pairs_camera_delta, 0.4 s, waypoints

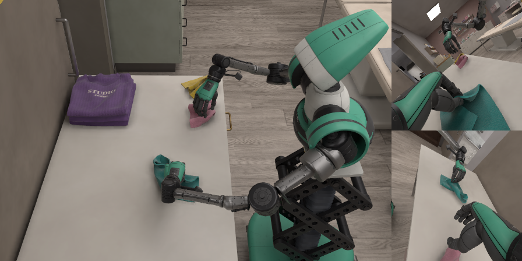R 54 -83 1888, -2 75 66, -58 53 -61, 47, tips 15 16 124, 21 78 126, 4 78 126, -13 78 122, -28 80 109. L -57 180 1720, 5 34 94, -11 94 -34, 0, tips 15 -37 125, 21 -51 126, 5 -52 126, -13 -47 122, -28 -49 109. Base. Camera 2139, 1 -74 -67

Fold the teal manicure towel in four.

R: position x=+0 y=+0 z=+0 grip=+1 thumb thumb_x=+0 thumb_y=+0 thumb_z=+0 index index_x=+0 index_y=-1 index_z=+0 middle middle_x=+0 middle_y=-1 middle_z=+0 ring ring_x=+0 ring_y=+0 ring_z=+0 little little_x=+0 little_y=+0 little_z=+0 | L: position x=+5 y=-24 z=-10 rotation rx=-3.5 ry=-0.6 rz=+0.6 grip=+1 thumb thumb_x=+6 thumb_y=-45 thumb_z=-25 index index_x=-3 index_y=+26 index_z=-13 middle middle_x=+0 middle_y=+13 middle_z=-7 ring ring_x=+0 ring_y=+0 ring_z=+0 little little_x=+0 little_y=-1 little_z=+0 | base forward=+0 left=+0 turn_left=+0.0
